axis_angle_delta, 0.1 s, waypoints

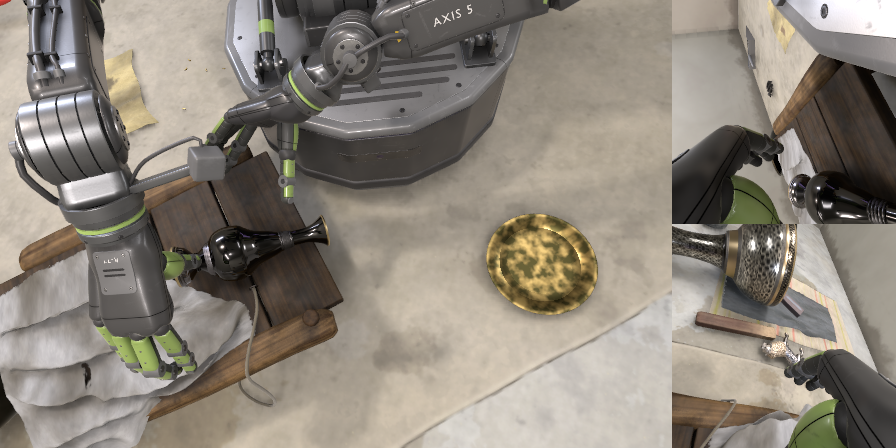R 528 -229 336, 0 0 -100, 100 0 0, 96, tips 15 -12 123, 21 106 124, 4 106 125, -13 107 122, -28 104 102. L 341 -176 287, 72 -37 -59, 53 84 12, 96, tips 15 12 123, 21 -106 124, 4 -106 125, -13 -107 122, -28 -104 102. Camera 625 -6 800, -38 -11 -92, 3 99 -13

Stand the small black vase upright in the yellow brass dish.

right position: 0.0 0.0 0.0
left position: 0.3 -1.9 -1.2; rotation: 0.30 -0.36 -0.88 8.1
